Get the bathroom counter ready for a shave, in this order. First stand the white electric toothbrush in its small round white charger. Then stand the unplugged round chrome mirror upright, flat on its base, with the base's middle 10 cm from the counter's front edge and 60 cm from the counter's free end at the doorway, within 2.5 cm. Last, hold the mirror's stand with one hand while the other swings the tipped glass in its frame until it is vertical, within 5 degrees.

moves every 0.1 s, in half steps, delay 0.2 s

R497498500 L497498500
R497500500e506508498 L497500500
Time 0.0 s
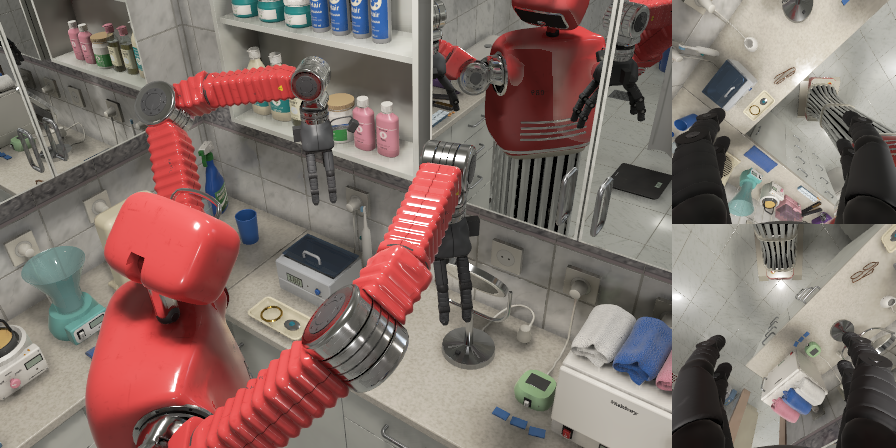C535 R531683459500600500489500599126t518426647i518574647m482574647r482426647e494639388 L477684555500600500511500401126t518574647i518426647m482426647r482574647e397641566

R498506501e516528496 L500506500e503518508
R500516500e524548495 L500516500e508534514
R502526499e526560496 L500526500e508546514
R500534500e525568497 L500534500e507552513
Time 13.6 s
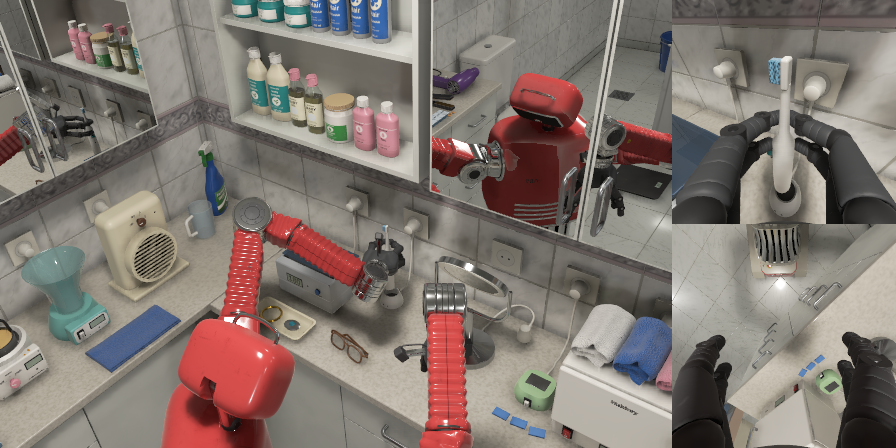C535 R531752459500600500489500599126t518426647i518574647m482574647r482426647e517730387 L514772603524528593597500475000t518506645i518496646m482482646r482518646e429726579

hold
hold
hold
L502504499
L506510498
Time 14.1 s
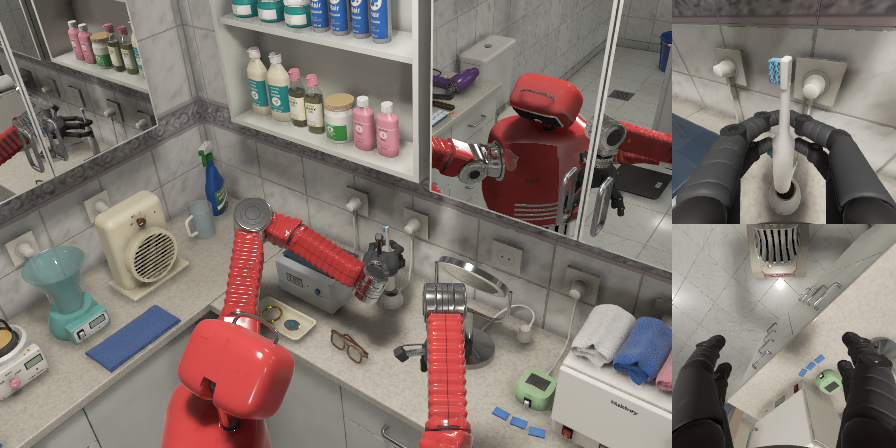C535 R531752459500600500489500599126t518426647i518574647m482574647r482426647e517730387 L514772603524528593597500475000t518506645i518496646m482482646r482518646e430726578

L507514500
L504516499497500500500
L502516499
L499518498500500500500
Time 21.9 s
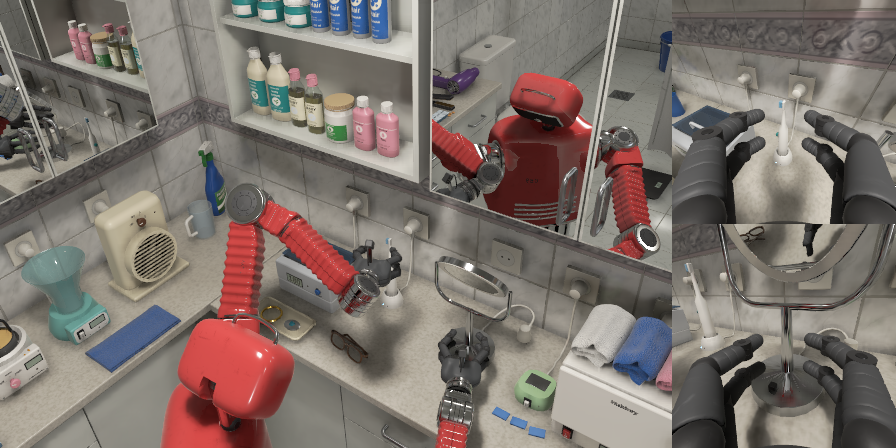C535 R557796537525503597597500475043t518471647i518530647m482530647r482470647e513805404 L508753571524528593597500475044t518530647i518470647m482470646r482530646e434704562

R517496537t500501500i500499500m500499500r500501500
R515496534i500499500m500499500r500501500e482494547
R508498529t500500501
R504498516
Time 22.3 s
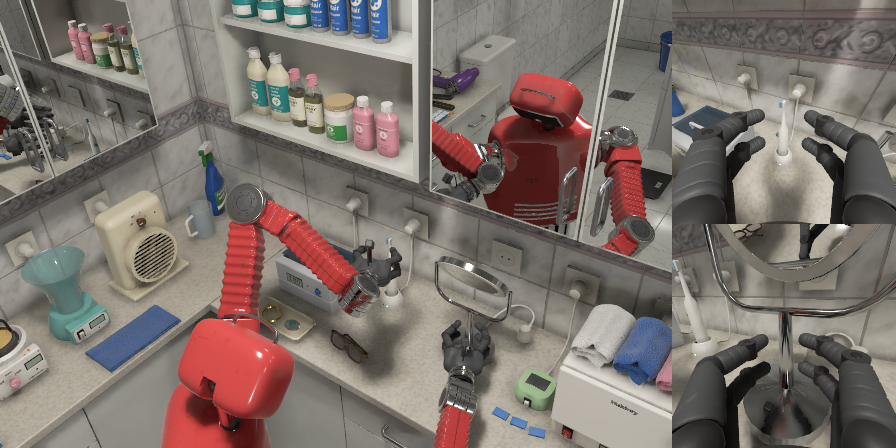C535 R560796545525503597597500475033t518476646i518524646m482524646r482476646e514796412 L508753571524528593597500475044t518530647i518470647m482470646r482530646e434704562

Rt500501500
R500498500
Rt500502499
Rt500505499i500496500m500496500r500504500
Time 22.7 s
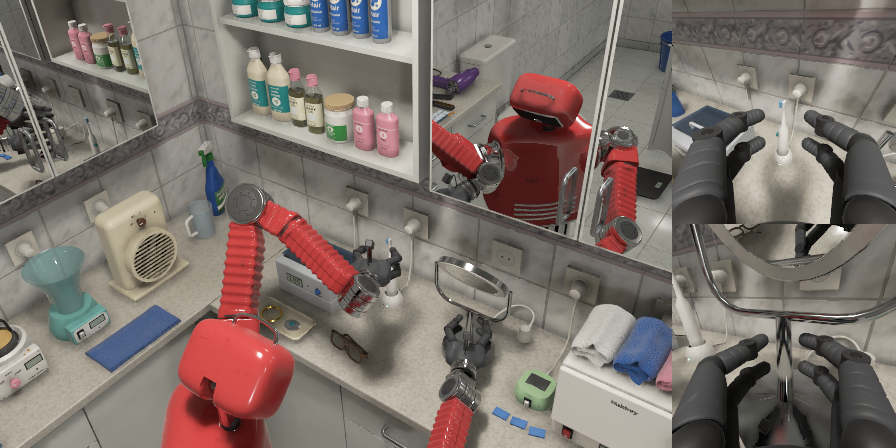C535 R561796549525503597597500475033t518475647i518524646m482524646r482475646e510797418 L508753571524528593597500475044t518530647i518470647m482470646r482530646e433704562

Rt500505500
Rt500504500i500496500m500496500r500504500
Rt500504500i500496500m500496500r500504500
Rt500505500i500496500m500496500r500504500
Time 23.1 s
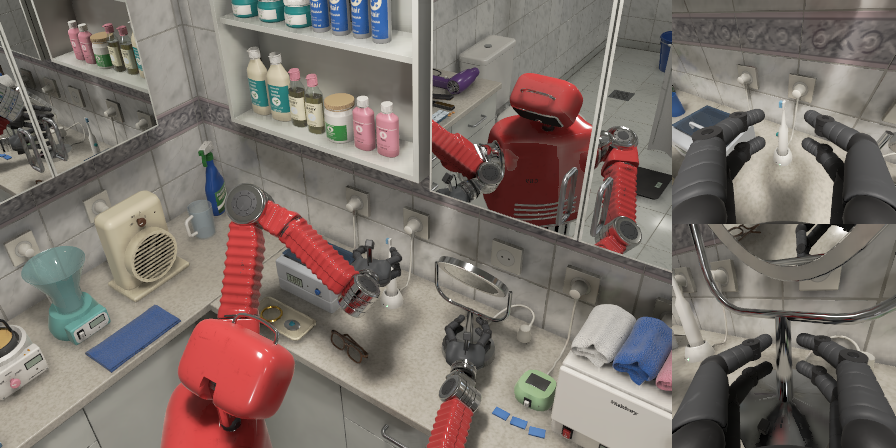C535 R562796549525503597597500475025t518480646i518521646m482521646r482478646e510797418 L508753571524528593597500475044t518530647i518470647m482470646r482530646e433704562

Ri500496500m500496500r500504500
Rt500504500i500496500m500496500r500504500
Rt500499500i500496500m500495500r500504500
Ri500495500m500501500r500500501
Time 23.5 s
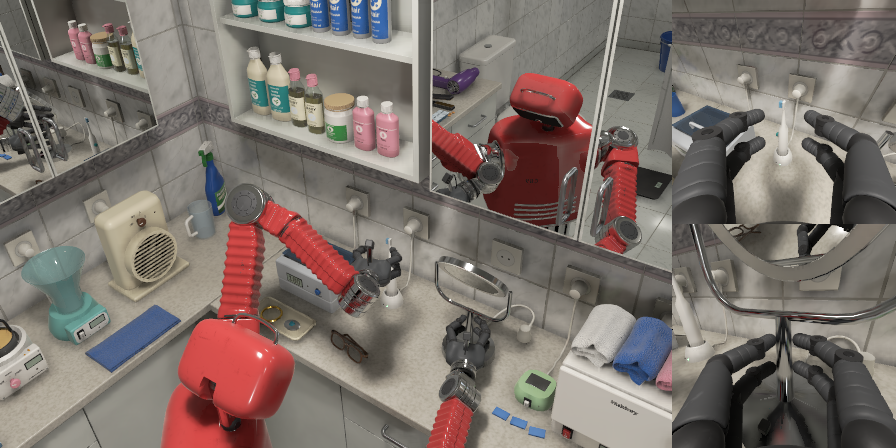C535 R562796549525503597597500475017t518485647i518517646m482518647r482483646e510797418 L508753571524528593597500475044t518530647i518470647m482470646r482530646e433704562

Rt500509497i500490496m500489496r500511496
Rt500521490i500474486m500473486r500528486
Rt500530483i500461474m500460475r500541474
Rt500530482i500460473m500459473r500541473
Rt500529483m500460474r500540474
hold
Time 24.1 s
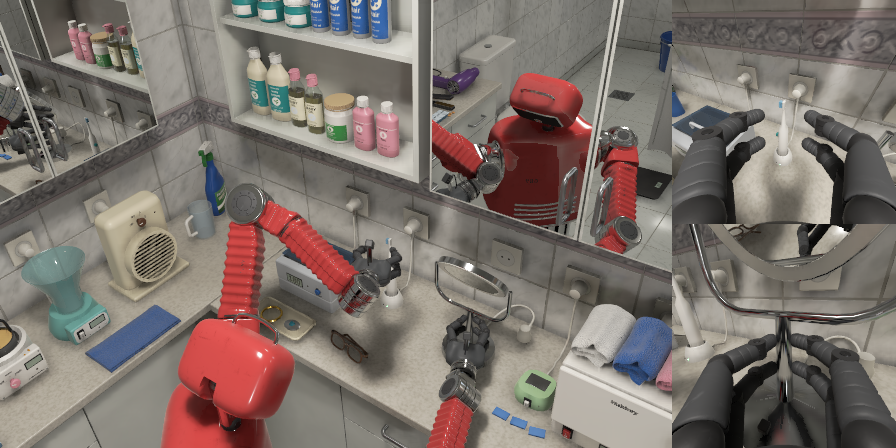C535 R562796549525503597597500475011t518487646i518514646m482515645r482486646e510797418 L508753571524528593597500475044t518530647i518470647m482470646r482530646e433704562

hold
R496490495
R494482492
R491474487 L499496498
R482464488502498499500e534436468
R478466486e538402470
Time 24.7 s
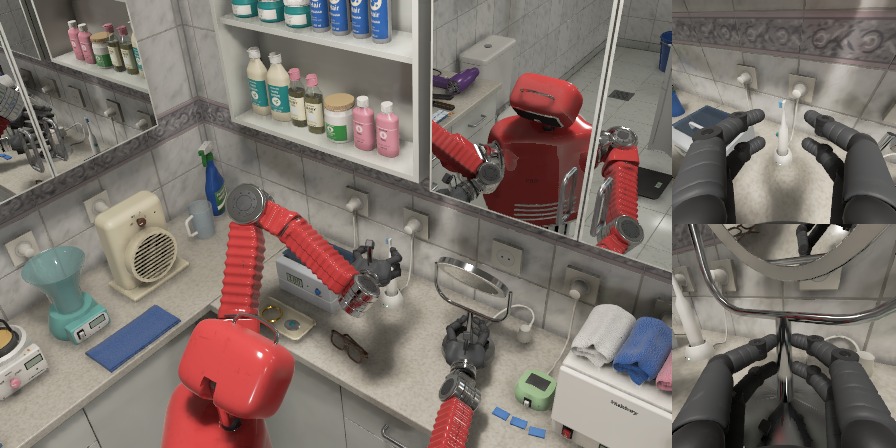C535 R561796548525504597597500475011t518487646i518514646m482515645r482486646e512795417 L508754571524528593597500475044t518530647i518470647m482470646r482530646e433704562

R477472475e536382464
R474482457
R465488444
R457492437
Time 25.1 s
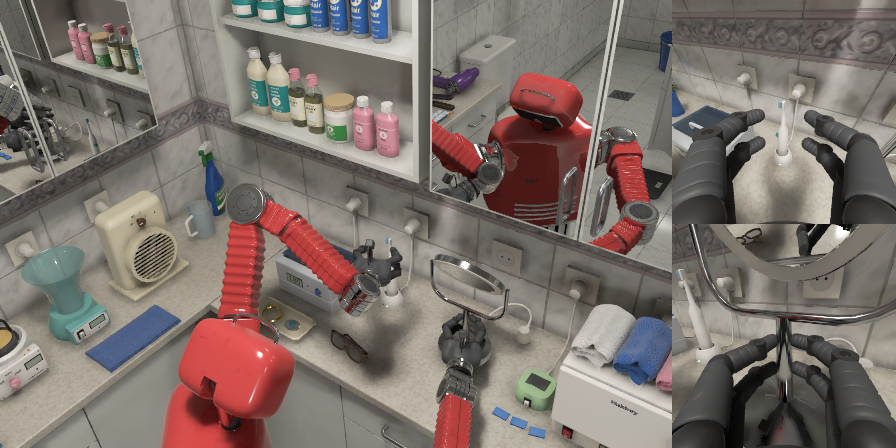C535 R558791545524503597597500476011t518487645i518514646m482515645r482486646e519777410 L508753571524528593597500475044t518530647i518470647m482470646r482530646e434704562

R452494433
R451494435500500500500
R452492436
R450492437
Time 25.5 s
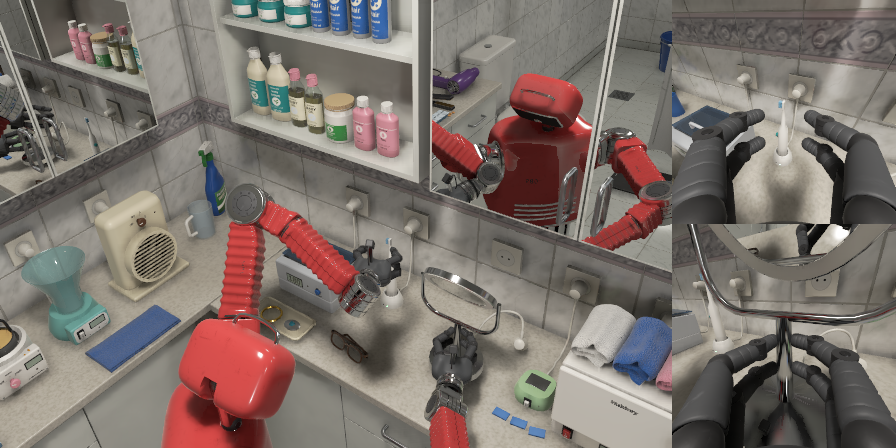C535 R550791532525504597597500475011t518487645i518514646m482515645r482486646e523762398 L508753571524528593597500475044t518530647i518470647m482470646r482530646e433704562

R451492439e502472452
R457490447e500474458
R465490458
R475490471
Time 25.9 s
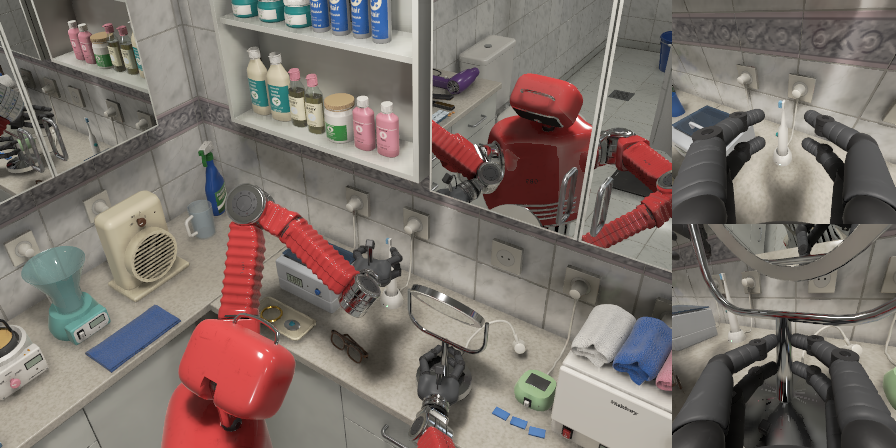C535 R541792519525504597597501475011t518487645i518514646m482515645r482486646e524754387 L508753571524528593597500475044t518530647i518470647m482470646r482530646e433704562

R483492483
R491490494502500499500
hold
hold
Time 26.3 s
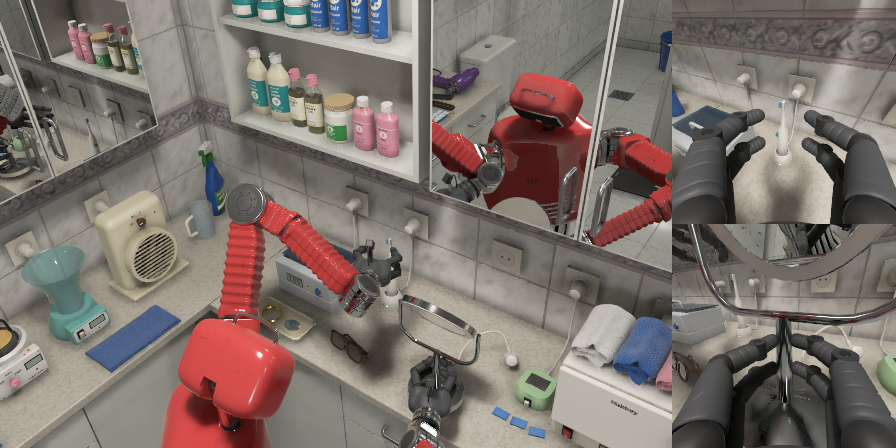C535 R536792512525504597597501475011t518487645i518514646m482515645r482486646e524752382 L508753571524528593597500475044t518530647i518470647m482470646r482530646e434704562

hold
hold
hold
hold
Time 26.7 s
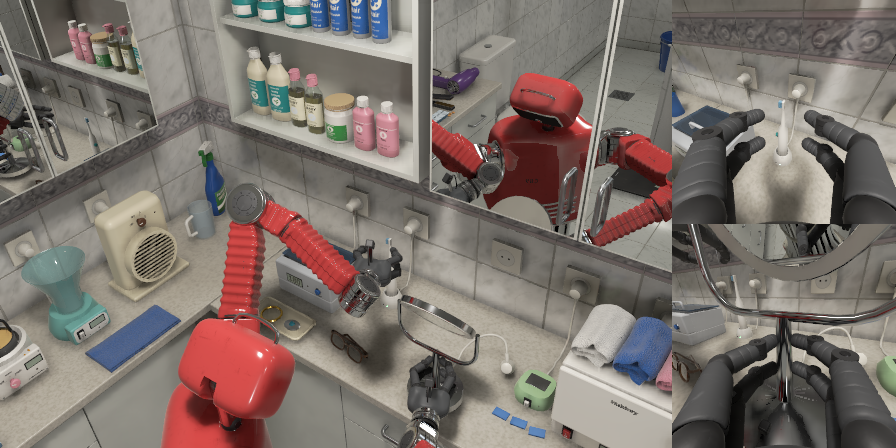C535 R535792512525504597597500475011t518487645i518514646m482515645r482486646e524751382 L508753571524528593597500475044t518530647i518470647m482470646r482530646e434704562

hold
R497500500 L497484500496502495500
R496508501 L497468500492502489500
R496510501 L494450499486502483500
R497508500500500500500 L494440499482504481500
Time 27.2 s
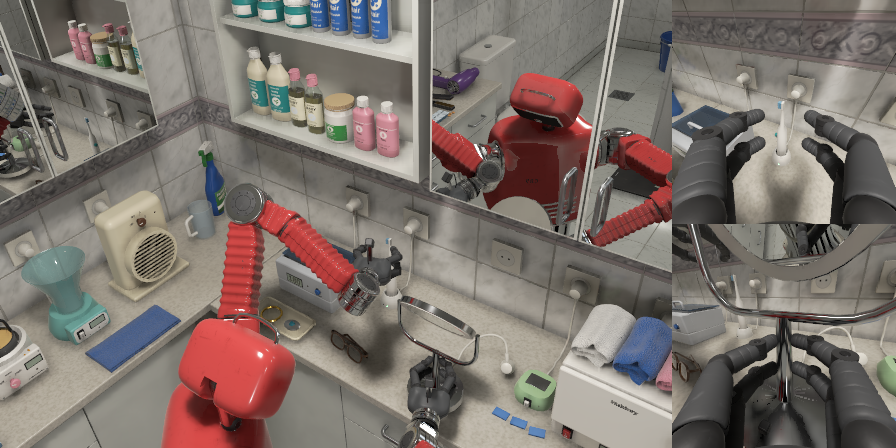C535 R535792512525504597597500475011t518487645i518514646m482515645r482486646e524752382 L508752571525529592597498474044t518530647i518470647m482470646r482530646e433704563

R499506498 L496428501478504476500
R497504500 L496420501476502473500e443502499
L496418501474502474500e448496493
L495420496474502474500e460504499
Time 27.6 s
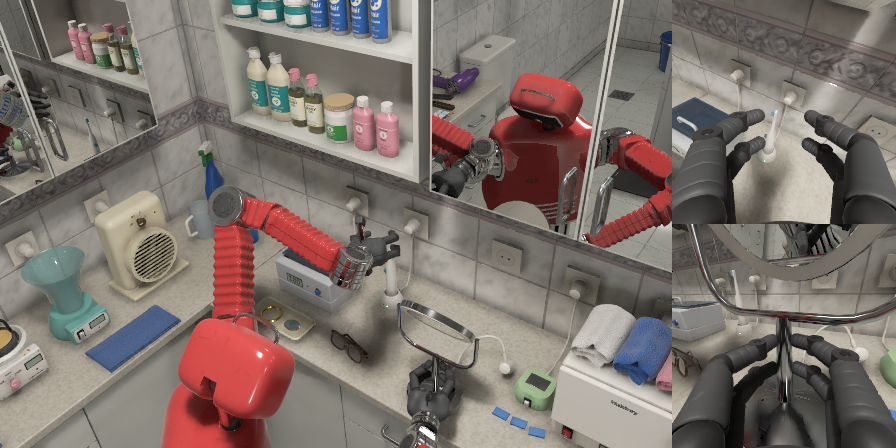C535 R535795512525504597597500475011t518487645i518514646m482515645r482486646e524755382 L508739571532538587594479474044t518530647i518470647m482470646r482530646e423707566

L494428492472502475500e475510506
R497496500 L494438485472500475500
L493448470471500477500
L492462459471498477500
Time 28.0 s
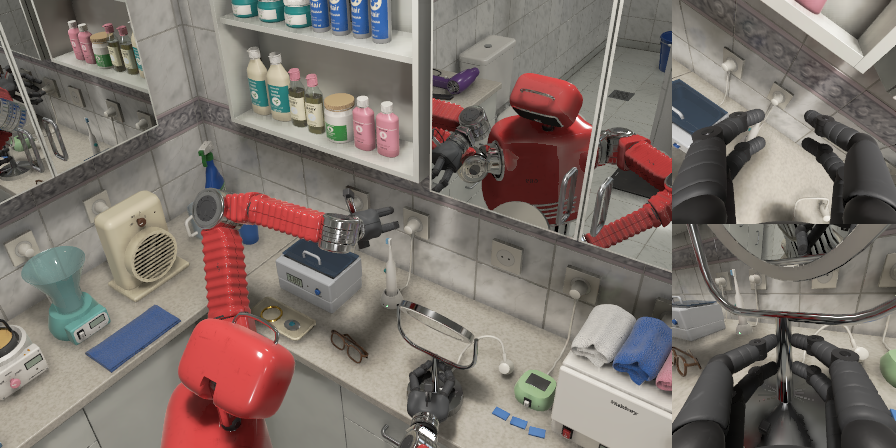C535 R535796512525504597597500475011t518487645i518514646m482515645r482486646e525755383 L508724570541548578588458479044t518530647i518470647m482470646r482530646e414708565

L491478447472498478500
L490492438470498479500
L490500431469498481500
L490504428467496482500
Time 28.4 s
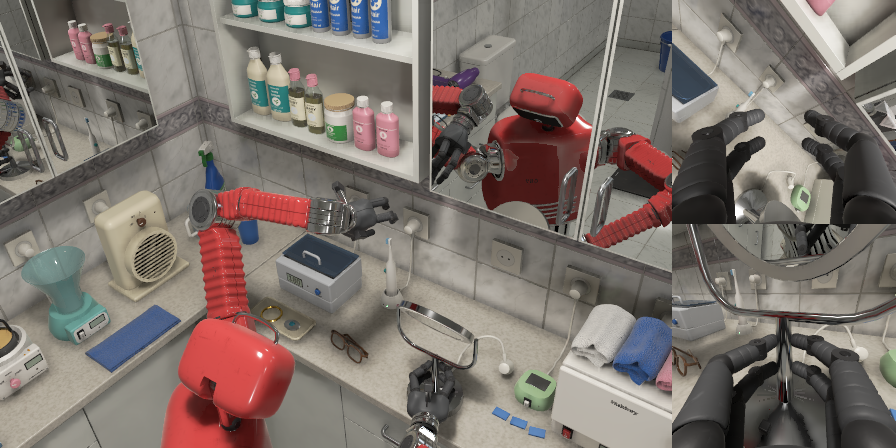C535 R535796512525504597597500475011t518487645i518514646m482515645r482486646e525755382 L507719560548556567580441491044t518530647i518470647m482470646r482530646e412707565

L490506424467496482500
L490506424468496483500e504492492
L490504424467496485500e510496497
L491506425465494486500e509494496
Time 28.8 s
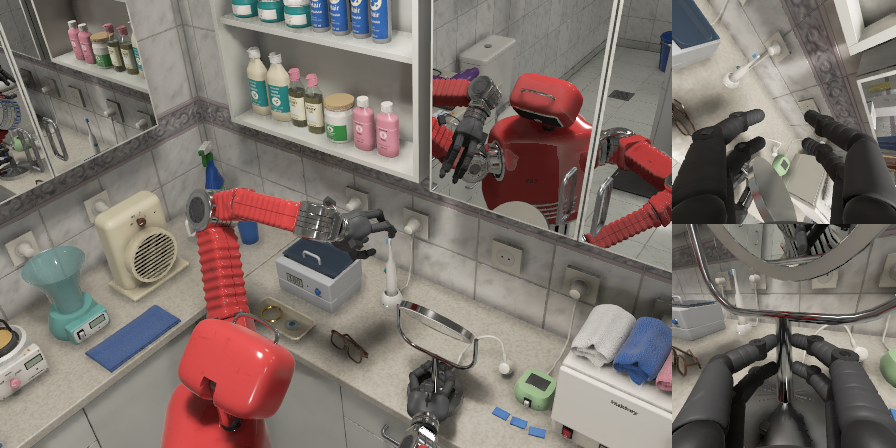C535 R535796512525504597597500475011t518487645i518514646m482515645r482486646e525755382 L505720545555563555571430508044t518530647i518470647m482470646r482530646e411705562

L491506425465494486500e503490490
L491506425466494487500e501488487
L492506427465494488500
L498510432463494490500
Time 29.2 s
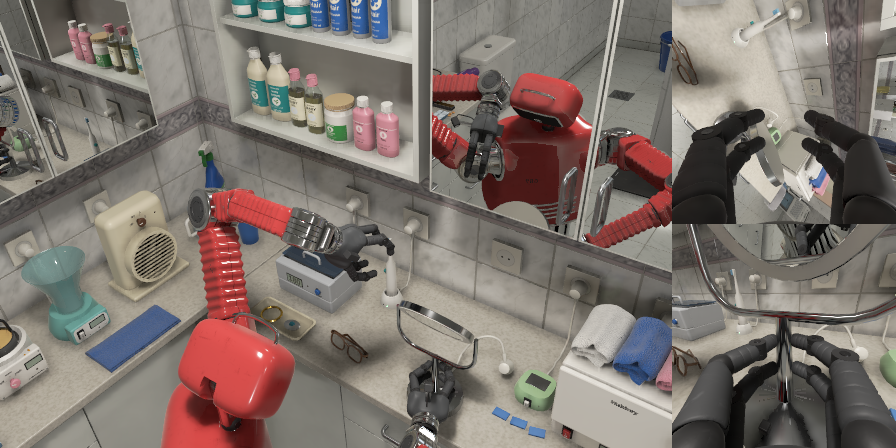C535 R535796512525504597597500475011t518487645i518514646m482515645r482486646e525755382 L504722529560568542563428528044t518530647i518470647m482470646r482530646e413703561

L512518442464494491500
L527524451464494491500
L533528464468494493500
L534526475472494495500
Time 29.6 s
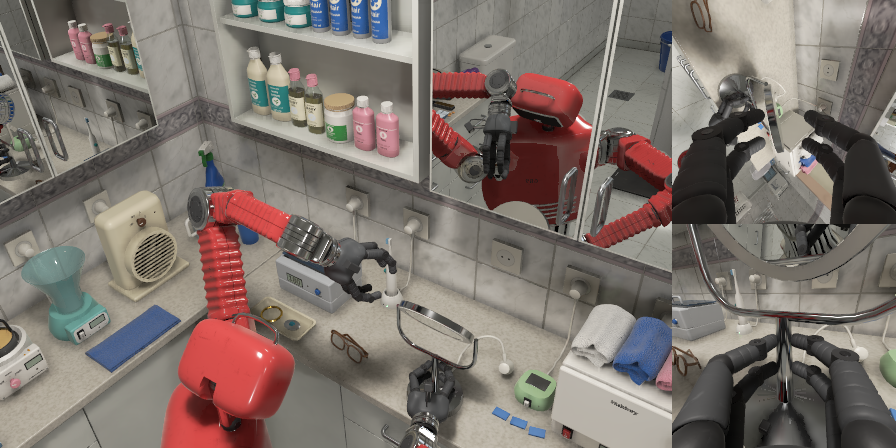C535 R535796512525504597597500475011t518487645i518514646m482515645r482486646e525755382 L506726515563573527556433549044t518530647i518470647m482470646r482530646e413700558

L527520483480496497500
L519514486486498498500
L509506491492500499500
L500500497496500498500
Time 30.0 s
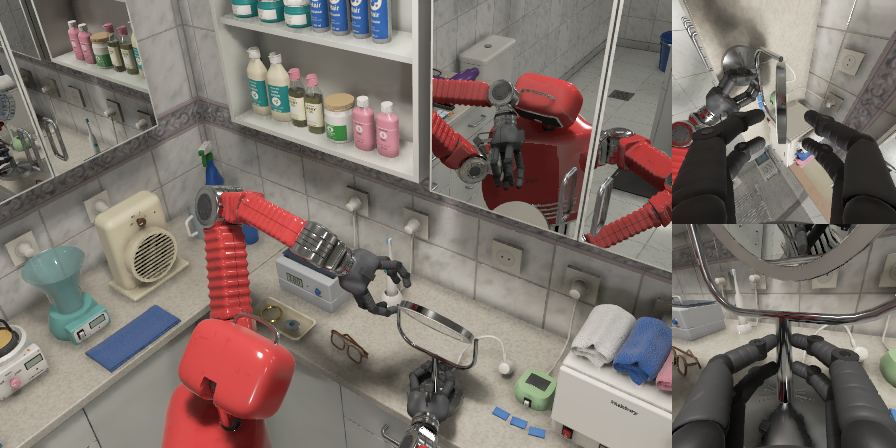C535 R535796512525504597597500475011t518487645i518514646m482515645r482486646e525755382 L513731510565574516551441563044t518530647i518470647m482470646r482530646e418700558

L497496500
hold
L500498500t500498500i500502500m500501500r500498500
L507506503t500495500i500505500m500505500r500495500
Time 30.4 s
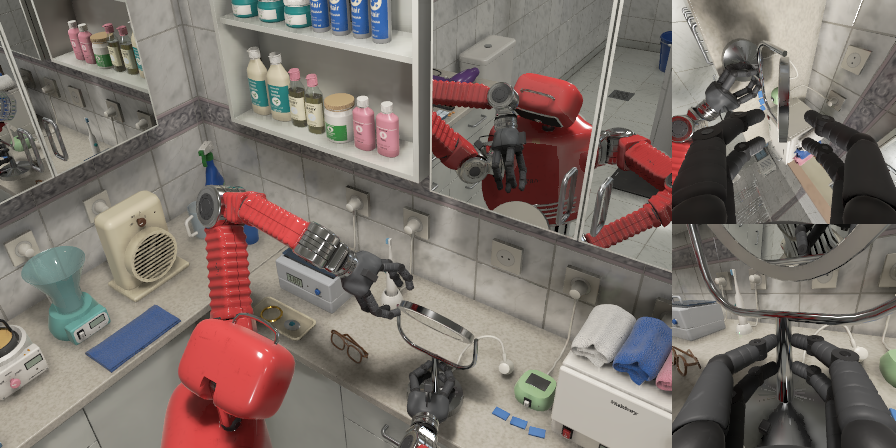C535 R535796512525504597597500475011t518487645i518514646m482515645r482486646e525755382 L514732509565574514551443564044t518530647i518470647m482470646r482530646e419700559

L515518504t500495500
L523530505t500495500i500505500m500505500r500495500e525504507
L529534506498500501500t500499500i500501500m500501500r500499500
L526530506t500495499i500506499m500506499r500494499
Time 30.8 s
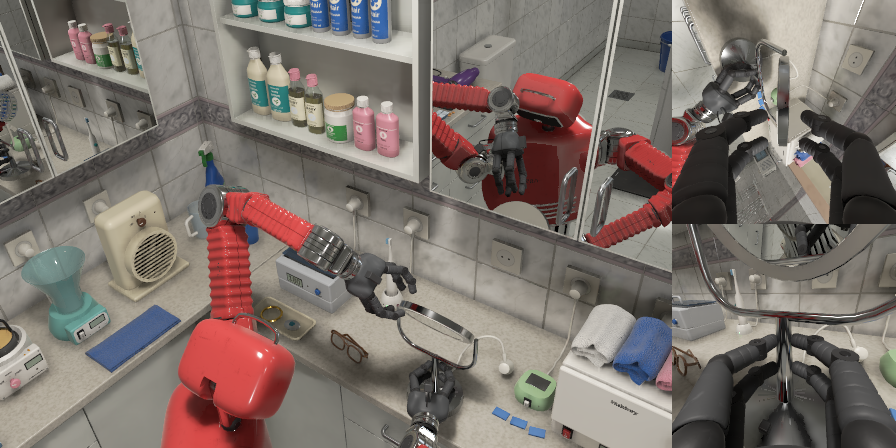C535 R535796512525504597597500475011t518487645i518514646m482515645r482486646e525755382 L516735510565574515551443564035t518525647i518474647m482474646r482526646e420700559

L521524505t500499500i500501500m500501500r500499500
L510510500t500498500i500503500m500502500r500497500
L502502499t500501500i500499500r500500501
hold
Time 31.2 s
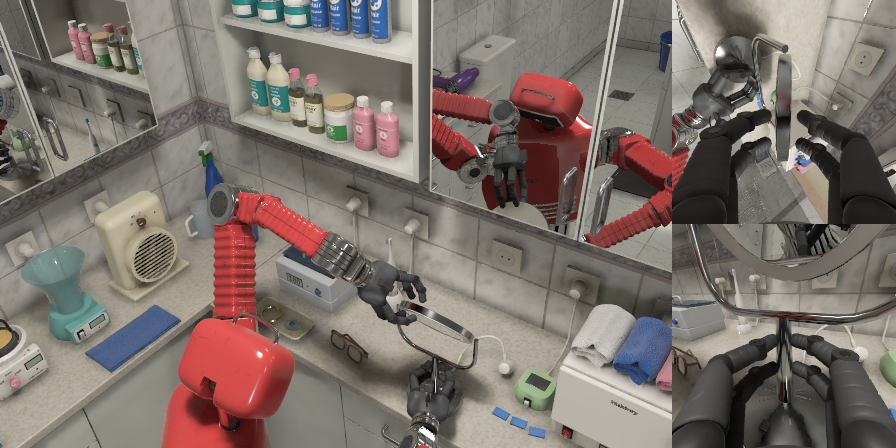C535 R535796512525504597597500475011t518487645i518514646m482515645r482486646e525755382 L522741511565575514551444565028t518522646i518478646m482477646r482522646e425701560

Lt500498500i500501500r500499500
Lt500496500i500504500m500504500r500495499
Lt500496500r500494499
Lt500496500i500504500m500504500r500495500
Lt500496500i500504500m500504500r500496500
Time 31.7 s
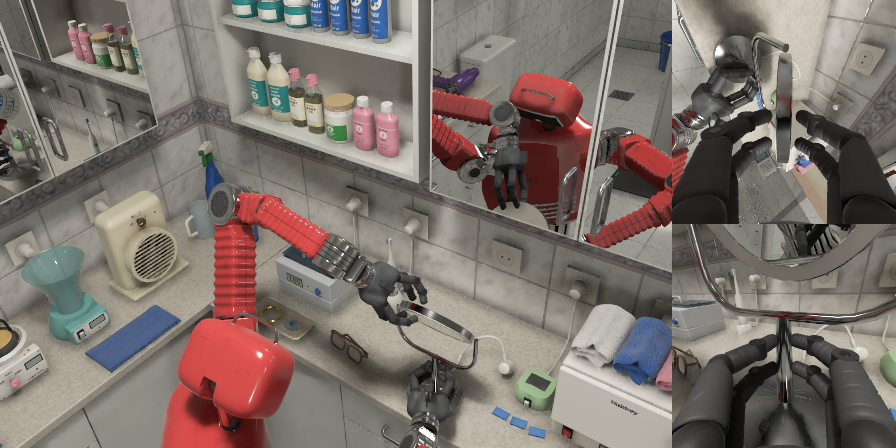C535 R535796512525504597597500475011t518487645i518514646m482515645r482486646e525755382 L522742511565575514551444565024t518519646i518480646m482479646r482520646e425701560

Lt500496500i500504500m500504500r500496500
Ri500460472m500460475r500539475 Lt500496500i500504500m500504500r500496500
Lt500496500i500504500m500504500r500496500
Lt500501500i500499500m500504500r500501500
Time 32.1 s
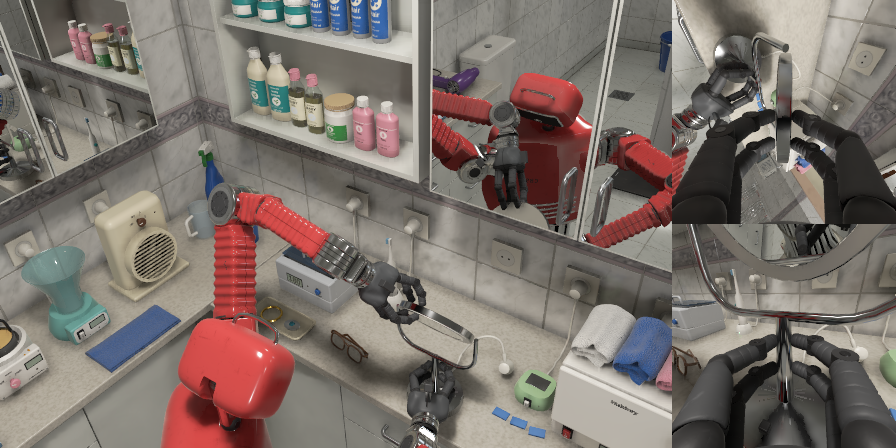C535 R535796512525504597597500475011t518487645i518514646m482515645r482486646e525755382 L522742511565575514551444565015t518515646i518484646m482484646r482515646e425701560

Lt500497498i500506498m500505498r500495498
Lt500492496i500512495m500511495r500488495
Lt500488495i500517493m500515493r500483493
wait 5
L494496499
hold
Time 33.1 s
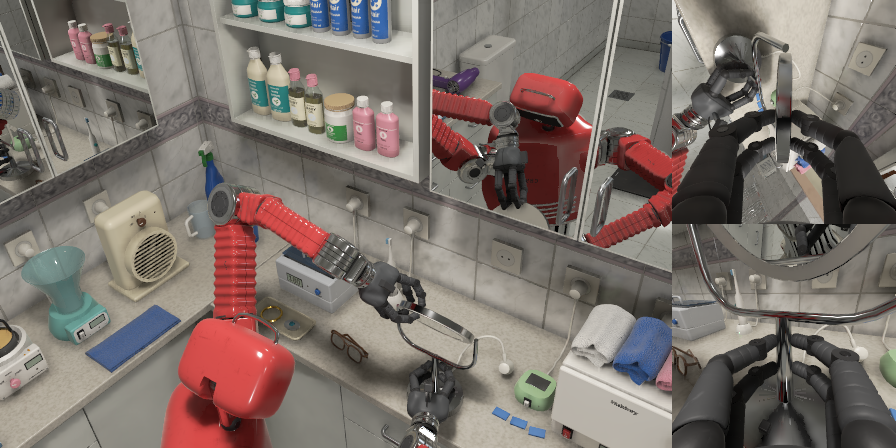C535 R535796512525504597597500475011t518487645i518514646m482515645r482486646e525755382 L522742511565575514551444565011t518513646i518486646m482486646r482513646e425701560

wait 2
L500492503494500505500
L503488508485500511500
L509486513480500517500
L511486515477500519500
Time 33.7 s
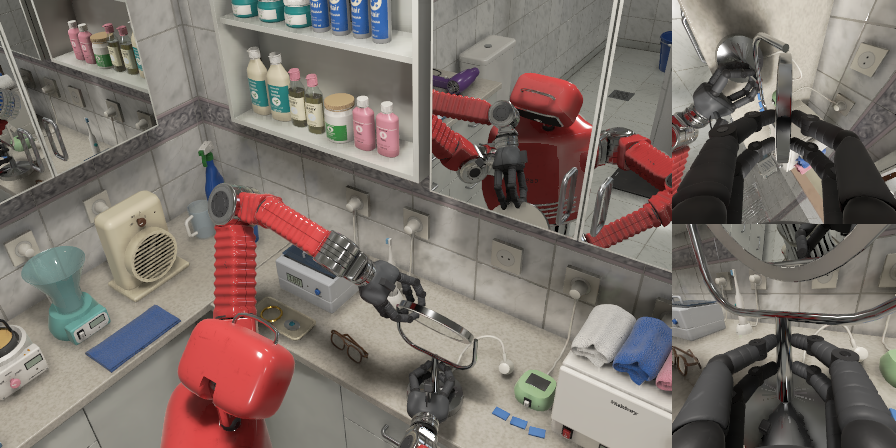C535 R535796512525504597597500475011t518487645i518514646m482515645r482486646e525755382 L522741511563577512552447566011t518513646i518486646m482486646r482513646e425702560

L510486517475500520500
L510486517472500520500
L511488519472500520500
L513490518474500521500
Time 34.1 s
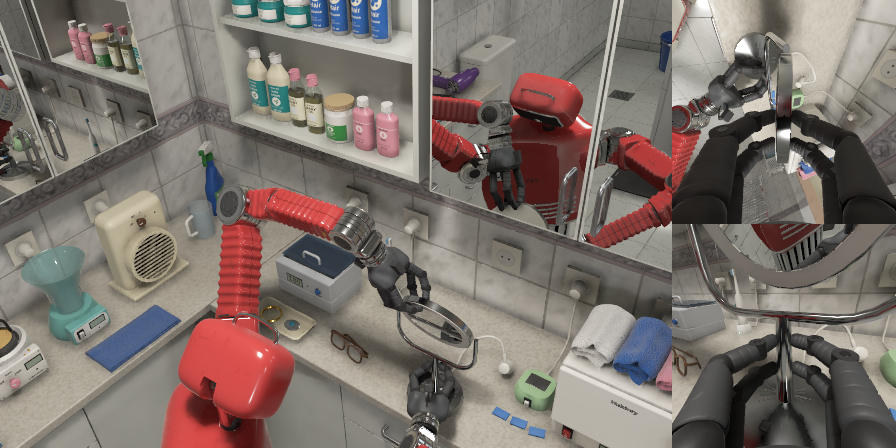C535 R535796512525504597597500475011t518487645i518514646m482515645r482486646e525755382 L525739514552586498559467574011t518513646i518486646m482486646r482513646e429705563

L513490518474500521500
L513492518475500520500
L509494516479500515500
L504494509487500509500
